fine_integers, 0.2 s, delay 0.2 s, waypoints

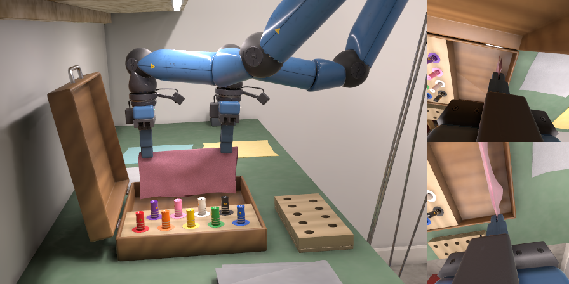R 481 98 142, 7 4 -100, 51 -86 0, 2. L 653 201 142, 0 0 -100, 51 -86 0, 2. Base. Camera -75 1259 449, 44 -87 -22, -89 -45 -4
48122,9833,14234,-30049,-8240,-1291,248,65345,20097,14196,-30282,-8296,-34,235,0,0,0

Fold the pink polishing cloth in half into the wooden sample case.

48193,9762,14249,-30053,-8233,-1283,373,65313,20106,14203,-30285,-8276,-46,0,6,20,-9
